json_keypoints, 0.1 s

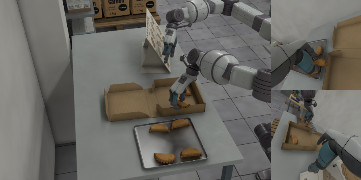R 712 -363 144, 13 19 -97, 53 82 23, 67, tips 21 -1 153, 22 118 154, 9 54 93. L 763 27 109, 0 2 -100, -82 -57 -1, 18, tips 21 -37 154, 30 -76 154, 5 -77 155. Base. Camera 1153 1310 1195, -11 -79 -60, -98 17 -5
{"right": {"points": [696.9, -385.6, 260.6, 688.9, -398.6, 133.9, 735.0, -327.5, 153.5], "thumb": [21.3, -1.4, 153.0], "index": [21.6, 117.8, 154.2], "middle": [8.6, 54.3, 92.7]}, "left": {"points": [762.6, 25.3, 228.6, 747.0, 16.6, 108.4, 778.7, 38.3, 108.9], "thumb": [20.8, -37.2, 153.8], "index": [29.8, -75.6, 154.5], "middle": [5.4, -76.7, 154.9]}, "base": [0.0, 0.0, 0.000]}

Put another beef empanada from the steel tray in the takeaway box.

{"right": {"points": [697.0, -385.5, 260.3, 689.0, -398.6, 133.6, 735.1, -327.4, 153.1], "thumb": [22.1, -1.9, 152.9], "index": [21.6, 117.6, 154.3], "middle": [8.7, 54.3, 93.1]}, "left": {"points": [725.6, -15.5, 226.5, 714.2, -18.6, 106.5, 736.3, -10.7, 106.5], "thumb": [21.6, -42.4, 152.7], "index": [29.8, -73.2, 153.8], "middle": [5.6, -74.0, 153.5]}}
